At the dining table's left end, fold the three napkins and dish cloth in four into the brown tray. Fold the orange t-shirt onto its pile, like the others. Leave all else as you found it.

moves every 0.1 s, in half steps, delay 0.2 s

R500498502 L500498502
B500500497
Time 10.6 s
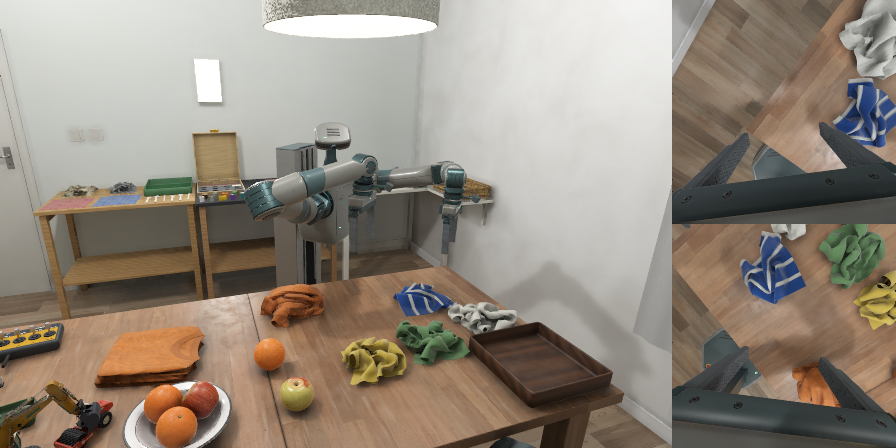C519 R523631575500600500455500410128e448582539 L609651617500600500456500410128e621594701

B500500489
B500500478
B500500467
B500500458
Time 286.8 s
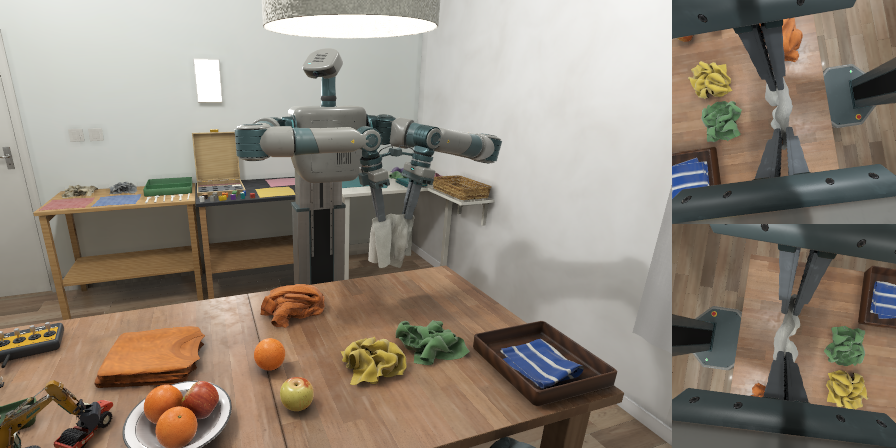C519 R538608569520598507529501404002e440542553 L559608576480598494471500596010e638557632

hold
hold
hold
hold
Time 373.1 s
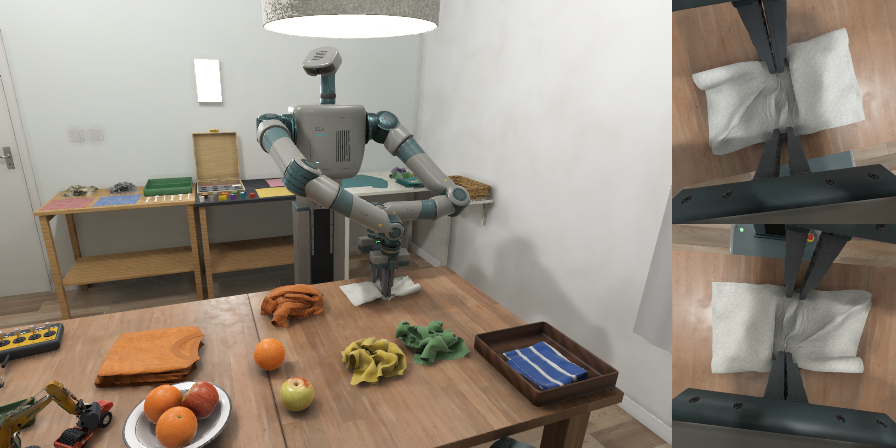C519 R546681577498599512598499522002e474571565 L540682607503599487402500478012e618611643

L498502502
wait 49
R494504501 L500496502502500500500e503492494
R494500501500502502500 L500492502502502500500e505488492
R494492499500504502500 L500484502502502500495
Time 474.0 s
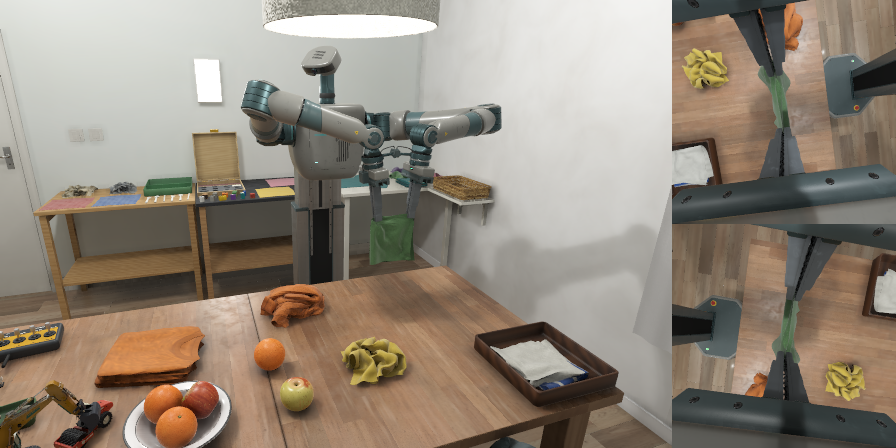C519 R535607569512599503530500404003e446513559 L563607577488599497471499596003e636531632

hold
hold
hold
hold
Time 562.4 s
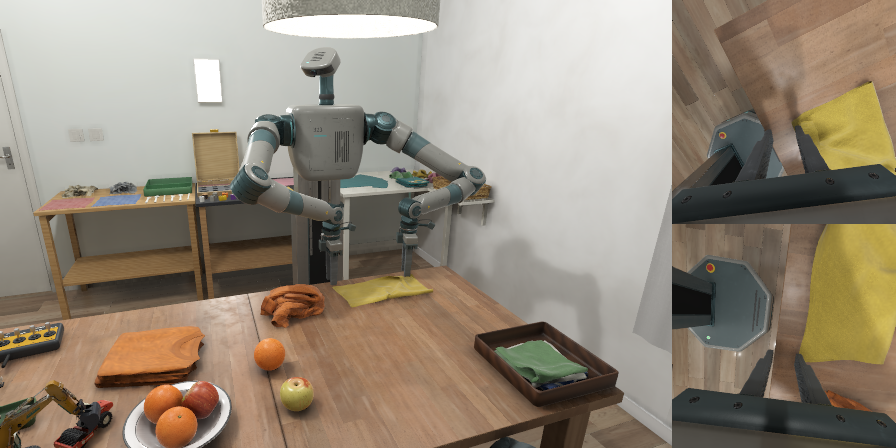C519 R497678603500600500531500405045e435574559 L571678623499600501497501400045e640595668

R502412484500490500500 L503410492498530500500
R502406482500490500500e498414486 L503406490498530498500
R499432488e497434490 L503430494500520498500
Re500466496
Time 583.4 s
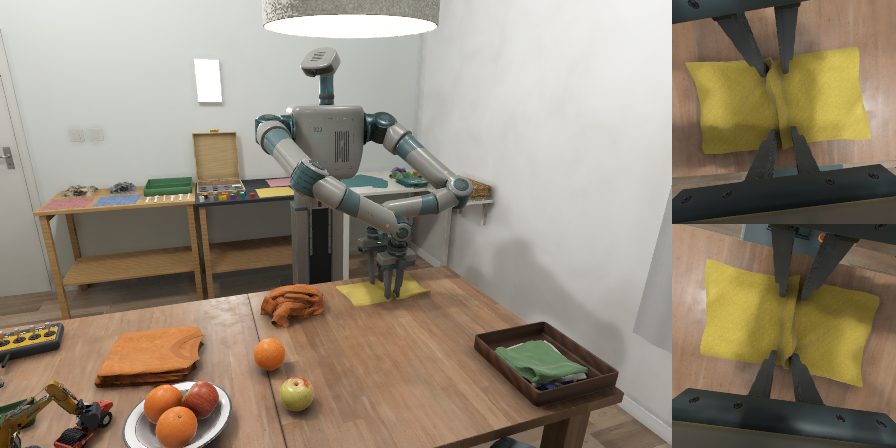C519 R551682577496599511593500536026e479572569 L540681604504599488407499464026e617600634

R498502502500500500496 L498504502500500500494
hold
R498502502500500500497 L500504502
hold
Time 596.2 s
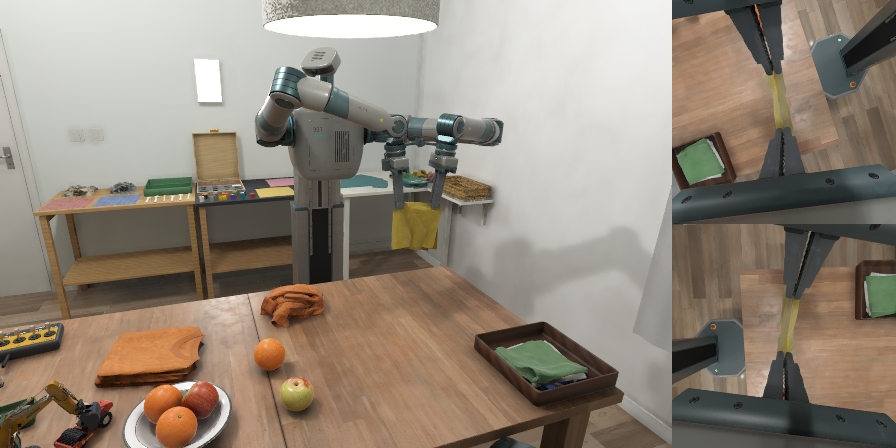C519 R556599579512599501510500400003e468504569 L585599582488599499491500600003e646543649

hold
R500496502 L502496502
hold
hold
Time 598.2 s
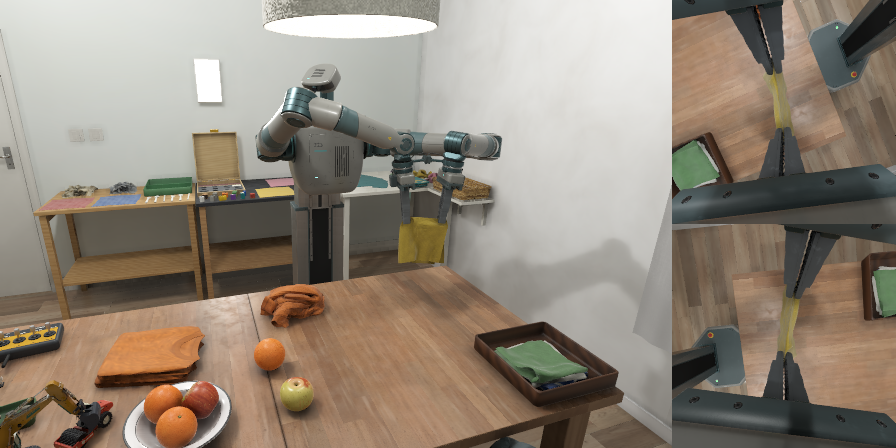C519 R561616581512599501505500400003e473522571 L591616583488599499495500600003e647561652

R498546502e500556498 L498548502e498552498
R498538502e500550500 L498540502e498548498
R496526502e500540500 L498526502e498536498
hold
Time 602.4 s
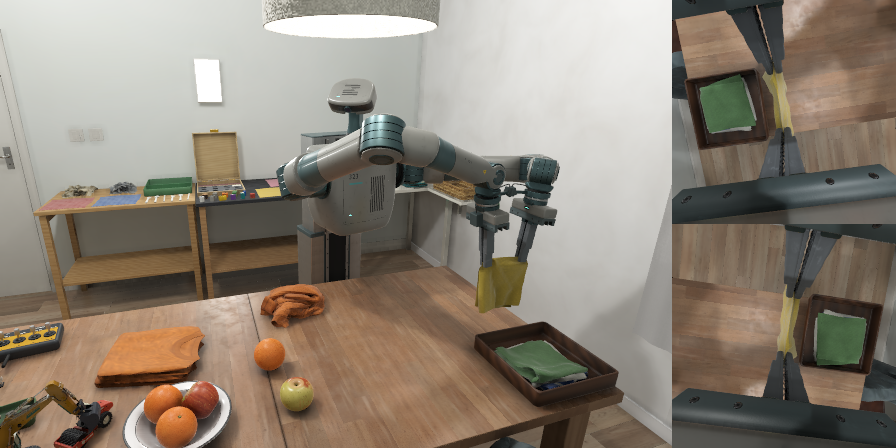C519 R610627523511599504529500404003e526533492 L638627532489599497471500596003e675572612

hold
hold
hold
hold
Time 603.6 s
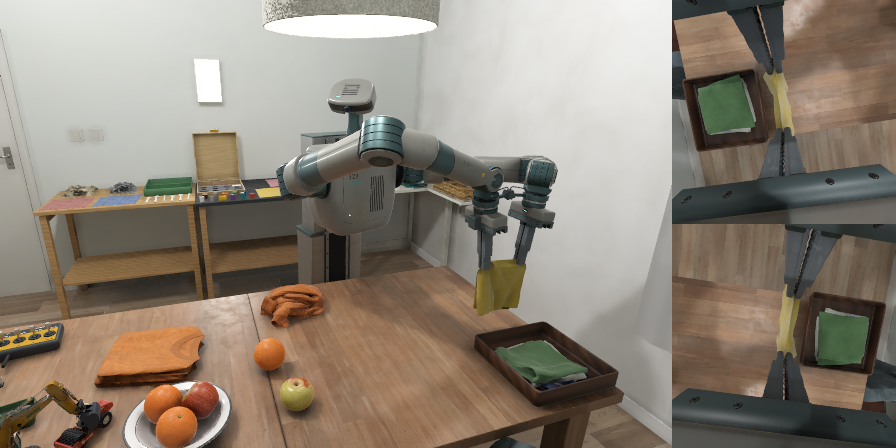C519 R608631522511599504529500404003e526535490 L637631531489599497471500596003e675574611

R495530493 L497530494
R499524490 L501526490
R502524486e506518497 L502524486
R504522482 L502522482
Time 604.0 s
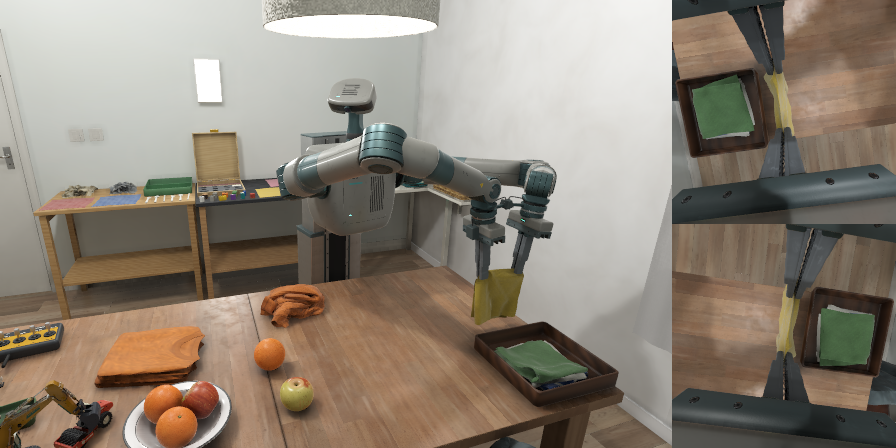C519 R608637521511599504529500404003e526538489 L636637530488599497471500596003e675578611

R504520480 L504520478
R505516476 L505516476
R505514474 L505514474
R505514472 L507512473
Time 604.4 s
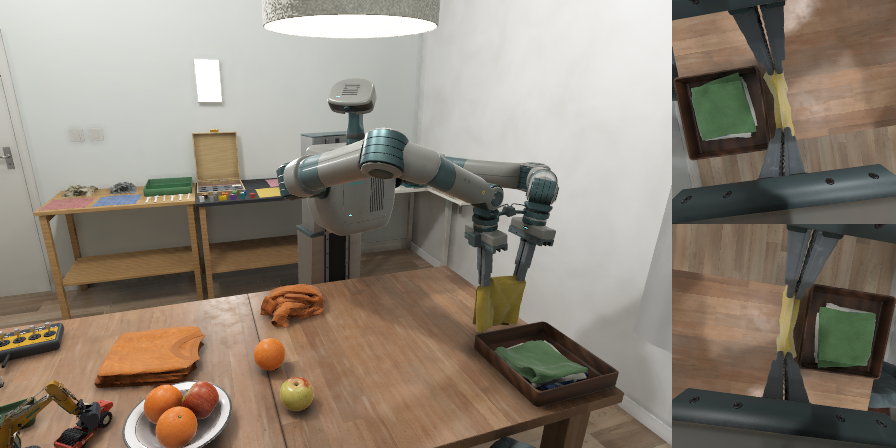C519 R609641518511599504529500404003e527541488 L637641526488599497471500596003e674580608

R508512469 L508512469
R508510463 L510510463
R511508459 L511508459
R511508455 L511506455
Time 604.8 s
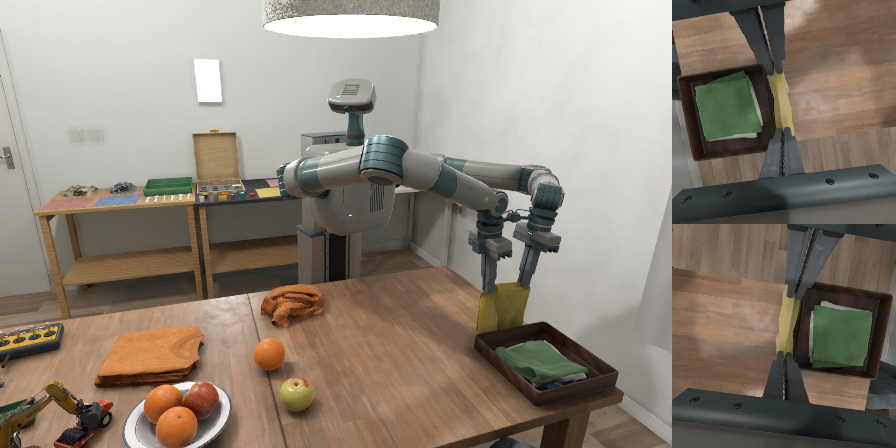C519 R611644512511599504529500404003e527545487 L639644521488599497471500596003e673581603

R511506453e503520494 L511506453e489500456
R511506453 L513508453
R511508455 L513508455498500498500
R511512457 L511510457
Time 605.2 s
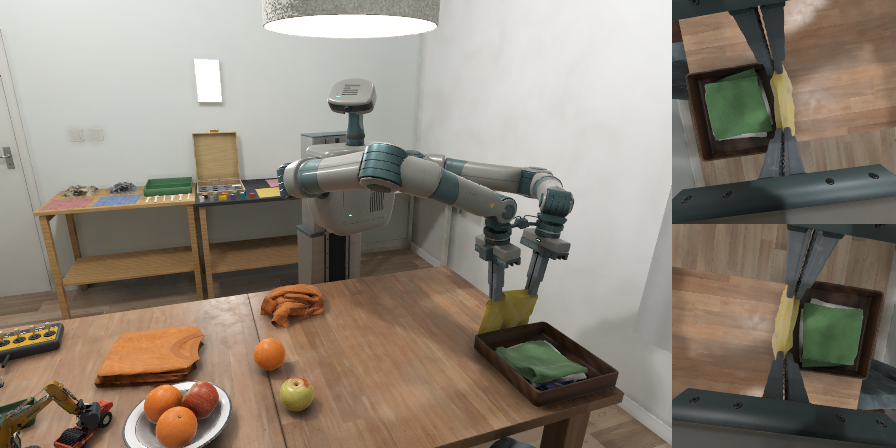C519 R613645504511599504530500404003e527548485 L641646512488599497471499596003e671581597

R511514457 L511514459
R511516459498502498500 L511516459
R511520459 L510518461
R510520461 L510518461
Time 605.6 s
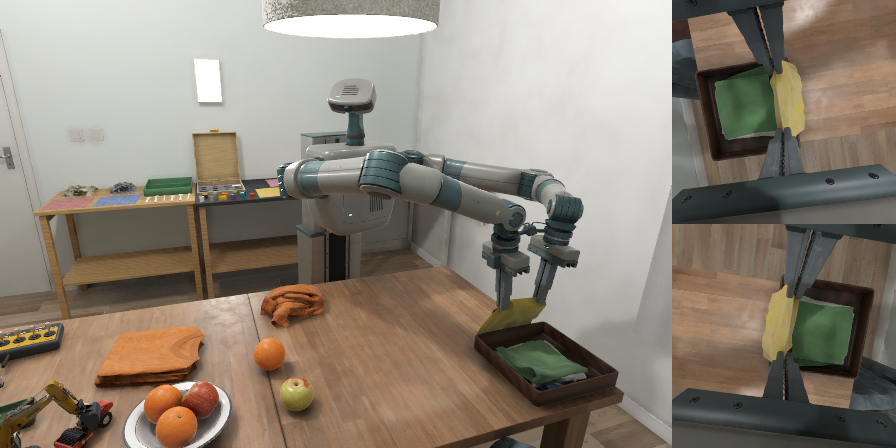C519 R615648496511599504529500404003e527553484 L644648505488599497471500596003e668583591

R508520461 L510520461
R508520461500500500500e514530504 L510520461
R510518461 L510520461
R511518459 L511518459
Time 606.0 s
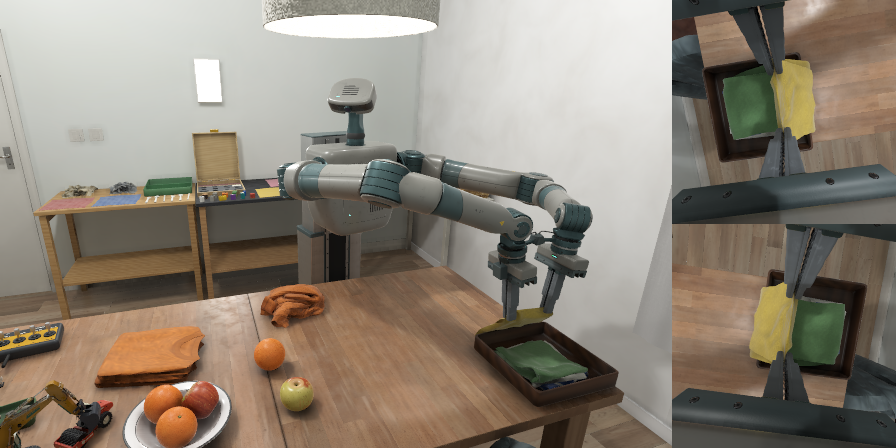C519 R618652489512599504529500404003e528558484 L646652497488599496471500596003e665585584

R511518457 L511516457
R511516455 L511516457
R511516457 L511514457
R511514459 L511514459e469504450
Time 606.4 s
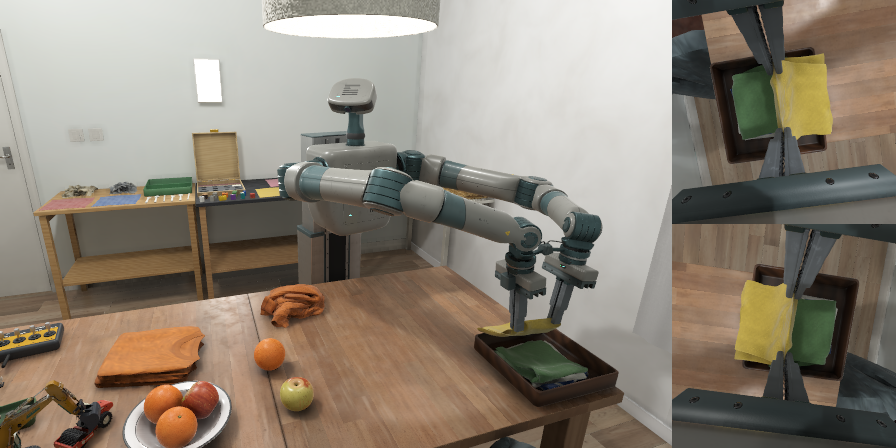C519 R620656481511599504529501404003e530563485 L648656490488599497471500596003e661586577

R508516463 L510514461e469502452
R508518467 L510516467
R507518473496500500500 L507518473498500498500
R505520476 L505520476496500498500
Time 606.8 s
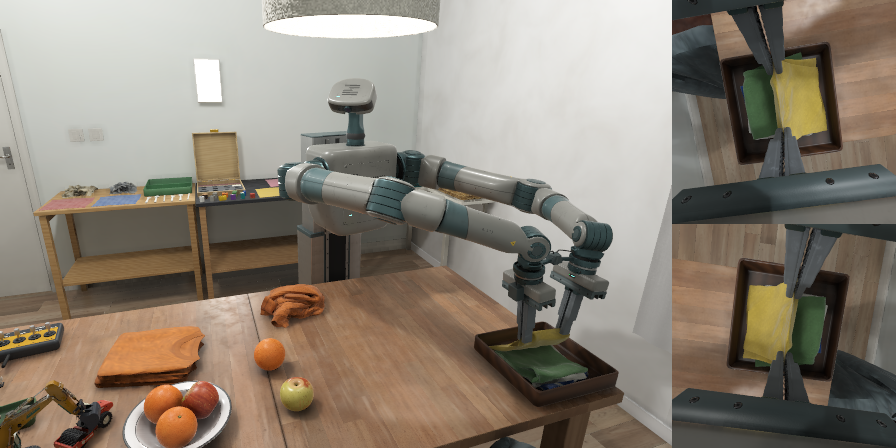C519 R622659473512599504529500404003e533569486 L651659482488599497471500596003e657587571

R505522476496500498500 L504522478
R502522478496500498500 L504522478496500498500
R502524480 L504522480496500498500
R502522482496500500500 L504522482
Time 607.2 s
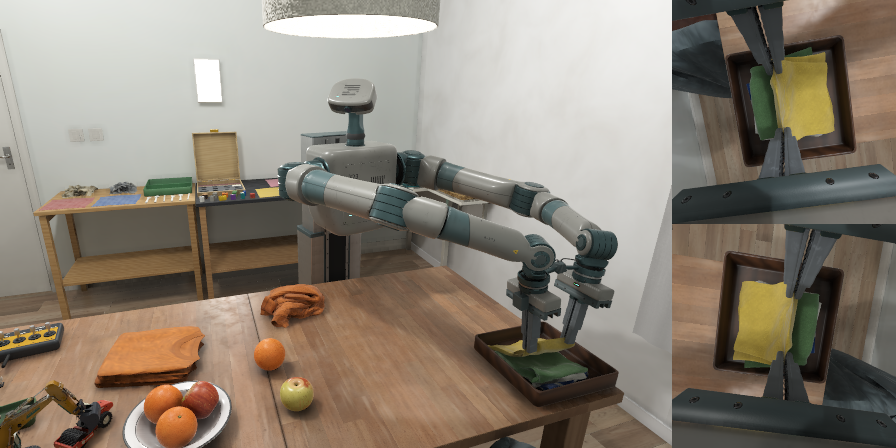C519 R624664469512599502529498404003e534573487 L652664478489599495471502596003e654589567

R504520484 L504522484496500500500
R502520486496500498500 L502520484
R502518486496500498500e513520512 L502518486496500498500
R500516486e515520512 L502514486496500498500
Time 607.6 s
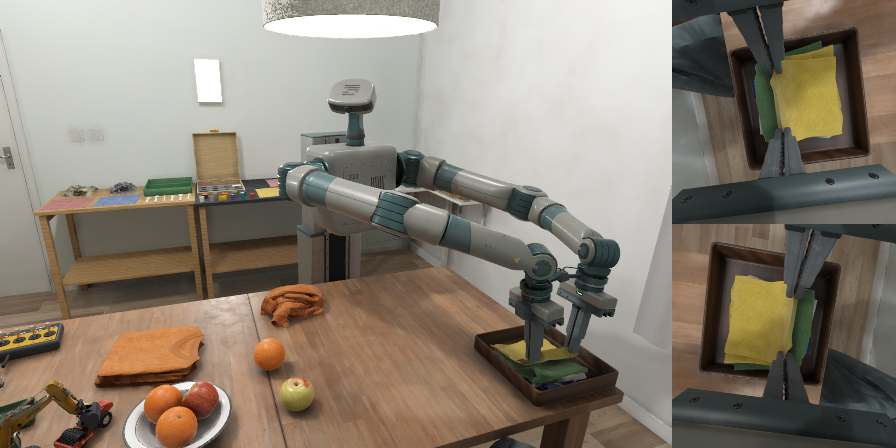C519 R625667467512599501529497404003e536577488 L653668475489599493471503596003e651592565

R501514488496500500500e516522516 L501514488
Re513516513
R498502498
hold
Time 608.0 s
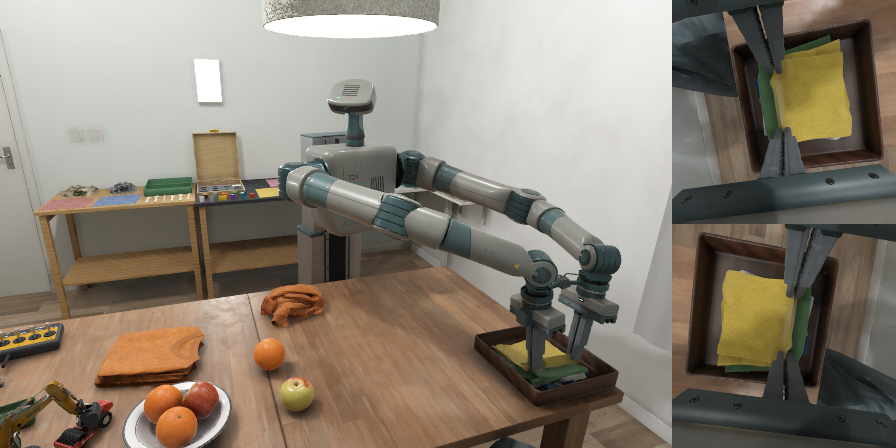C519 R625670464513599499529495405003e538579490 L653670473490599492471505596003e649593563

hold
L498498502
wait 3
R496496502
hold
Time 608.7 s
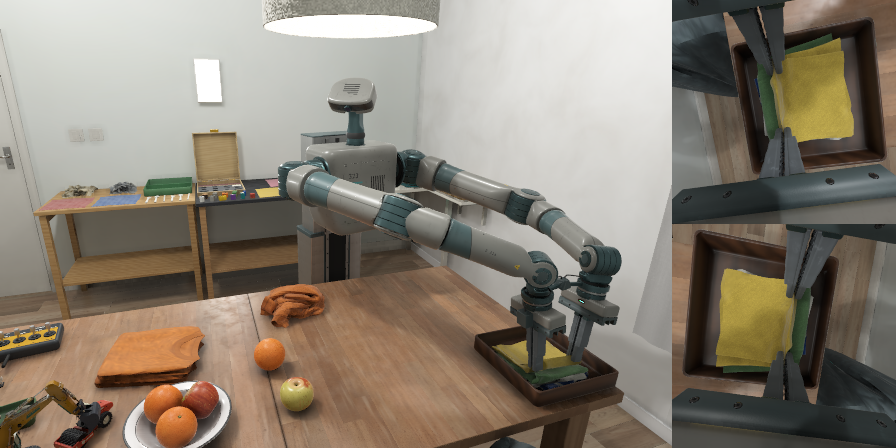C519 R625670464513599498529495405003e538579490 L653671473490599492471505596003e649593563

hold
R496498502500500498509 L498498502498500500510
R496500500498500498522 L498500500498500500523
R496502500 L498502500
R498504500498502498500 L496502498496500498500
R499504494494502497500 L499502494494500497500
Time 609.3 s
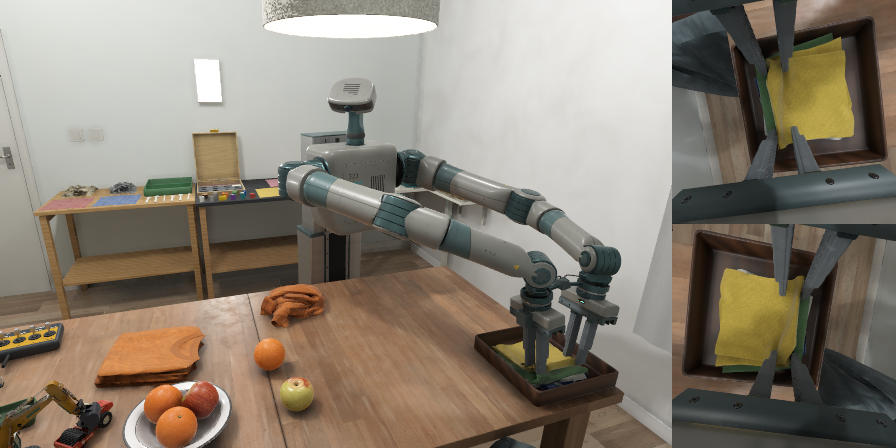C519 R625671464514599498529494405025e537578489 L653671473490599491471506596026e650593563

R501504488492500497500 L501502488490500497500
R502502482490500497500 L502502482490500497500
R504502478490500497497 L504502478488500497500
R505500476490500497500 L505500476490500497500
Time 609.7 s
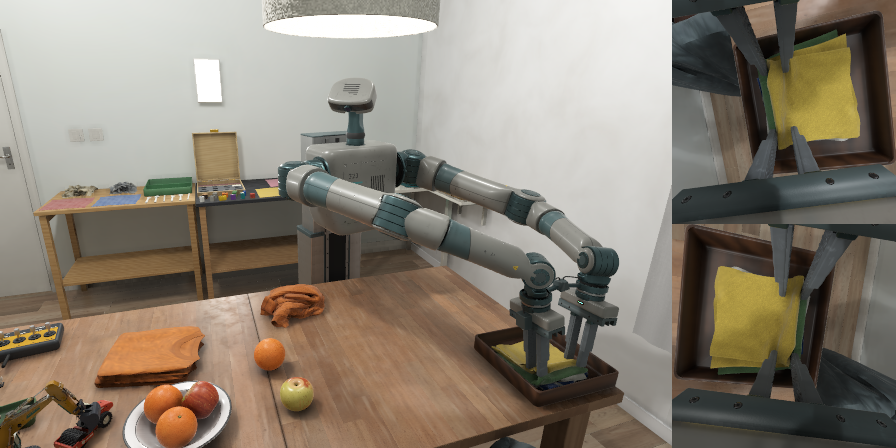C519 R626672462515599494529490405025e537579489 L654672471491599486471511595026e650594564

R505498474492500497500 L507498475492500497497
R502494478492500497500 L504494478494500497500
R502490482494500497514 L502490482494500497511
R497476492498500496500 L501476494496500502500
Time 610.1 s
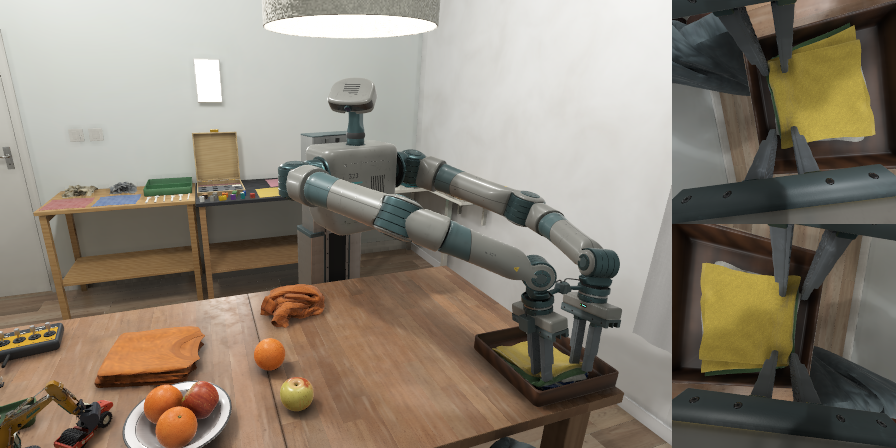C519 R627672458516598489528485405022e538579490 L655672466493598482471516595023e649595563

R494460503503500494516 L499460506499500506515
R487442513507498493500 L500442518503502508500
R482434520509498493518 L497432524503502508518
R477434524511498495500e466456476 L496434532505502509500
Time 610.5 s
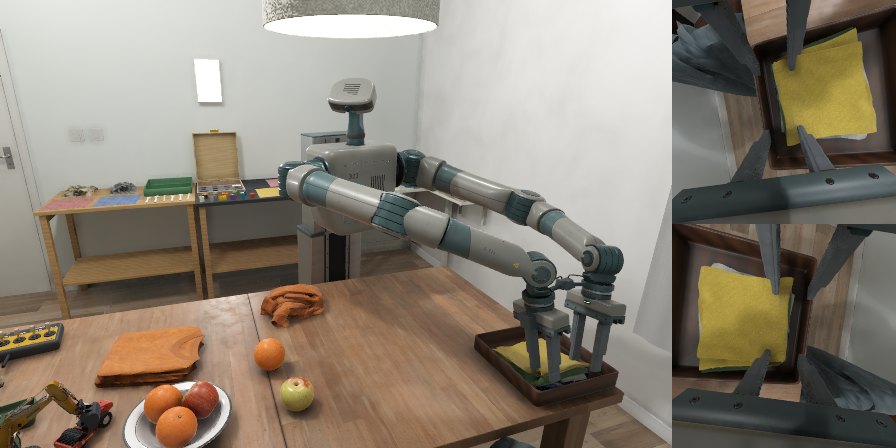C519 R626665457520598490528485405064e535575487 L656665466490598481471515595064e650593564

R474442531510500497517e472458481 L498442538507500509517e515470510
R474446535512500497500e472466481 L497448542509500509500
R471450541512500497518e468468480 L497450548509500509518
R469454545514500498500 L496452554509500509500
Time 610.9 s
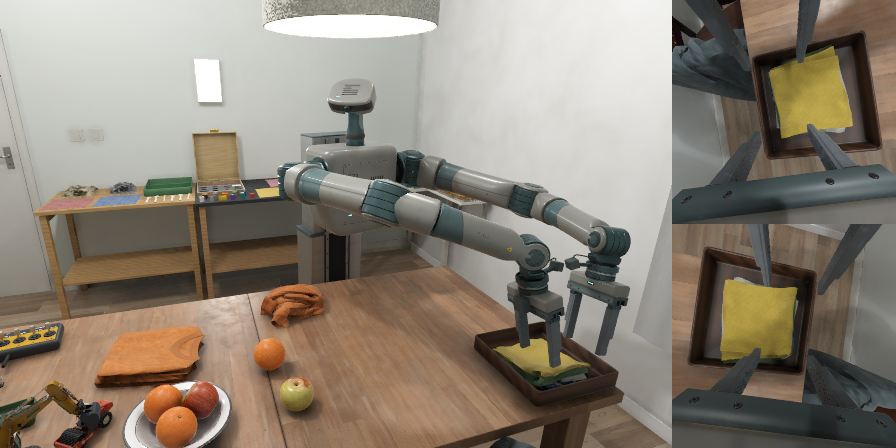C519 R623656462522597496528489405084e528566482 L656656472485598484471511595084e654587567

R466456551514498498517 L495456560509500509518
R462458554514498500500 L495460566511500509500
R461462556512498499500 L493464566509502509500
R471476541508500499500 L495474548507502507500
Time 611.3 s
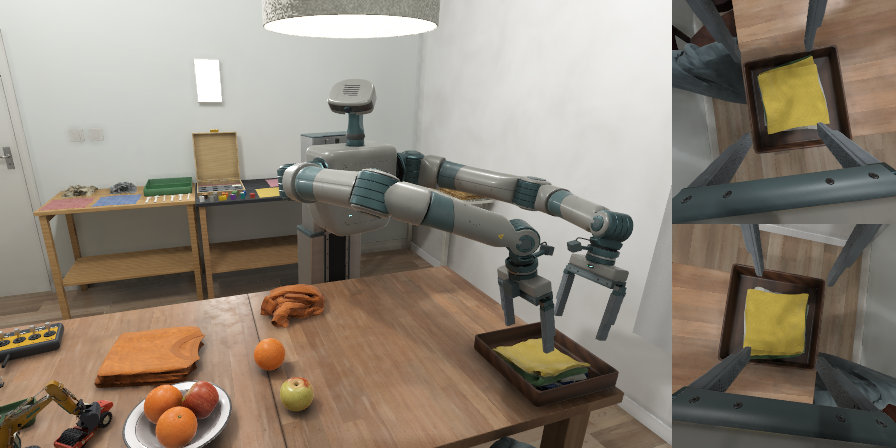C519 R618649470523597504529497404119e520560478 L656649482480597490470504595120e659584574

L497486526
R495496508
hold
hold
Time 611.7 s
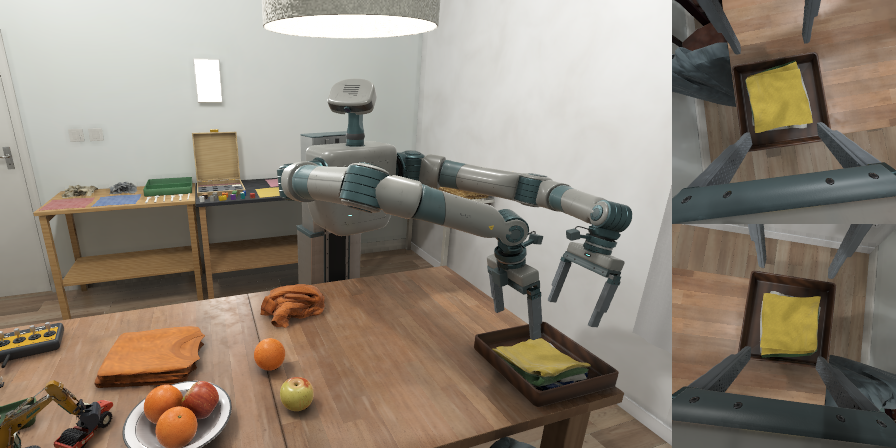C519 R615646475524597507529500404119e516558477 L656646488477597493471500596120e662583578

hold
hold
R496498502 B497500499
B490499495
L496496504 B479498490
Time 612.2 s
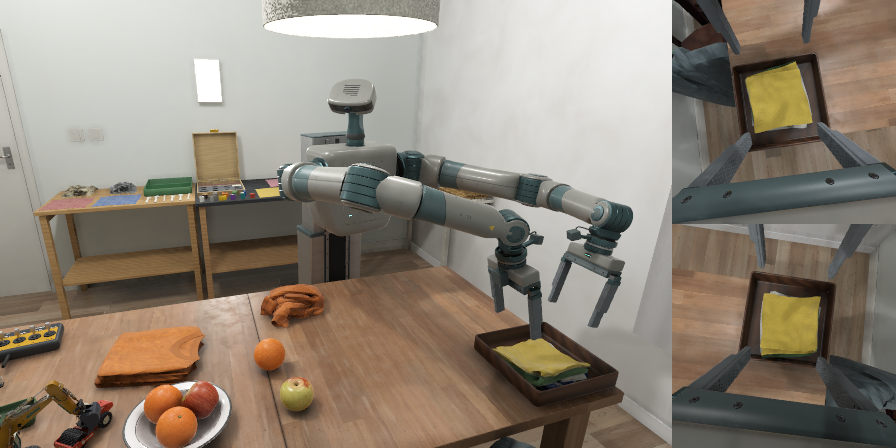C519 R615646475524597507529500404119e516558477 L656646488477597493471500596120e661583578

B468497486
B458496482
B450496478
B443496474
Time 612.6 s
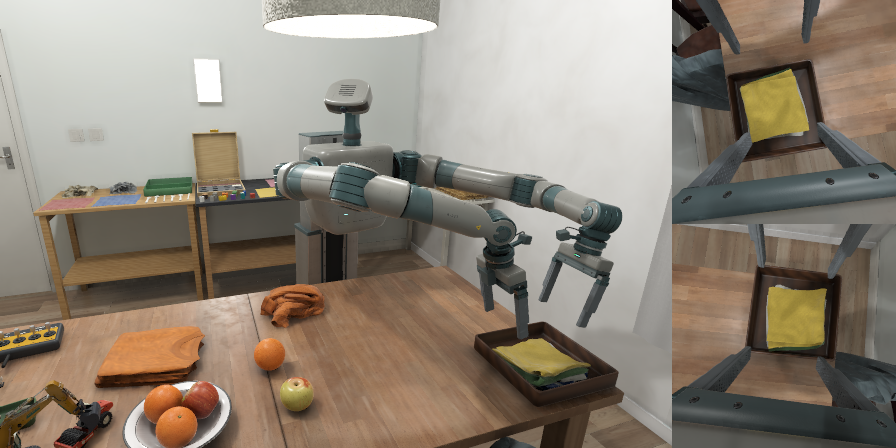C519 R604646480524597506525500403119e502557487 L645646491476597494475500597120e652583583

B439495472
B436495471
B435495471
B436495471
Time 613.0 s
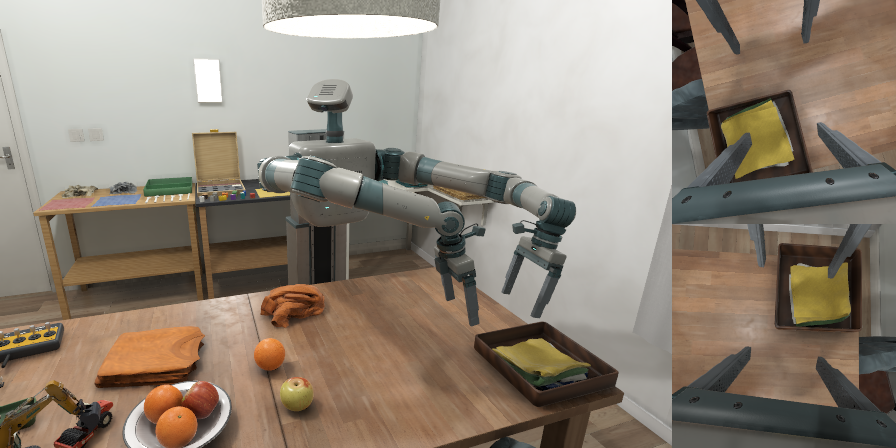C519 R577646495524597504517500402119e476558511 L620646502476597496482500598120e634583592

B439495472
B444496474
B450496478
B458497481
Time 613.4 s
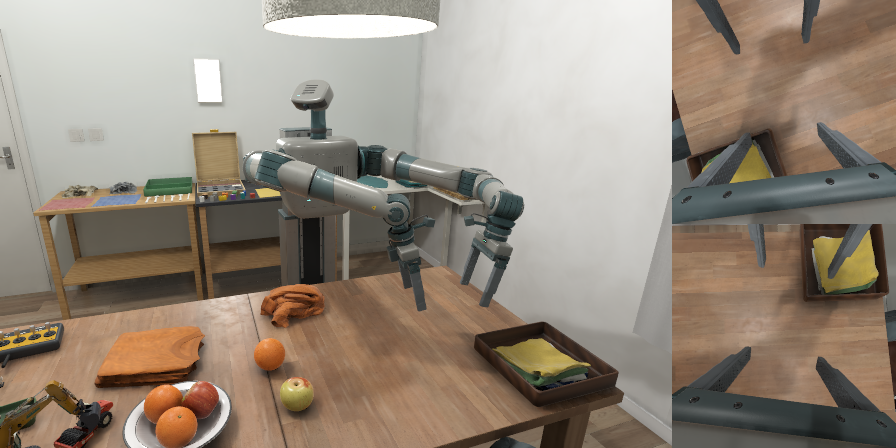C519 R550646512525597502509500400119e452558536 L593646516476597498491500600120e615583604

B468497485
B479498490
B489499495
hold
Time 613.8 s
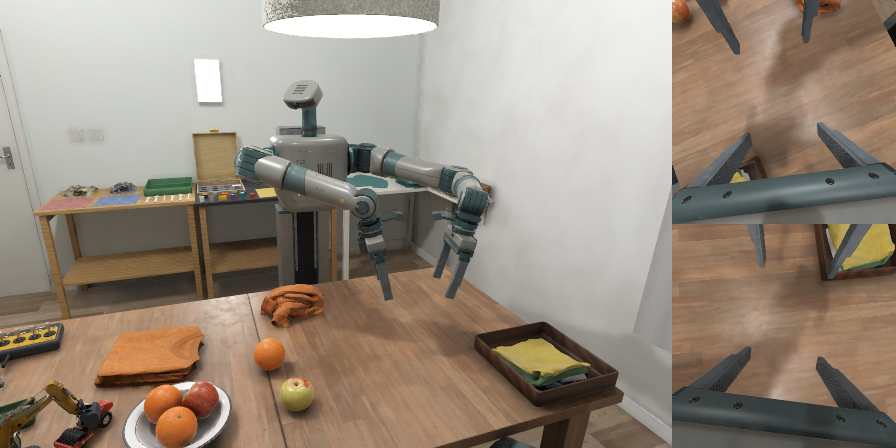C519 R535645524525597501503500400119e439558551 L577645526476597499497500600120e606583611

hold
hold
hold
hold
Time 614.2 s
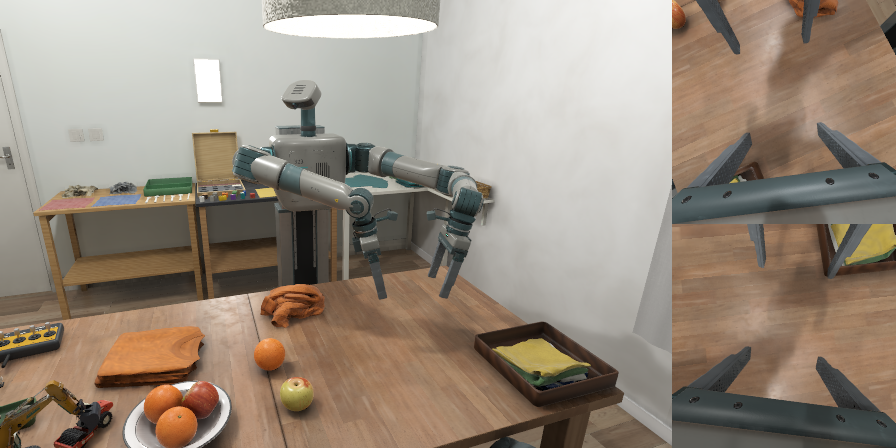C519 R534646525525597501503500400119e439558552 L577646526476597500497500600120e605583611

hold
hold
hold
R498494502 L498494502
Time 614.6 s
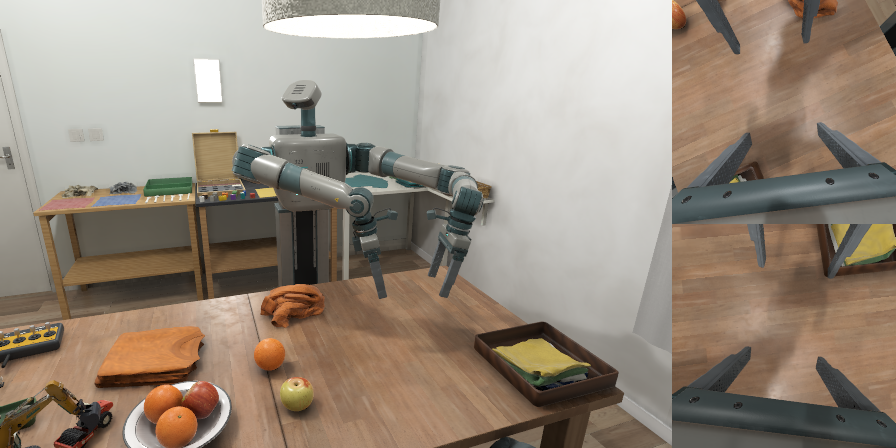C519 R533646525525597501503500400119e439558552 L576646527476597499497500600120e606583612

R498482502e504492500 L498480504e493486493
R498464502e504474500 L498464504e493470493
R498448502e504458500 L498448502e493454493
R496436504e504452500 L498438502e493446493
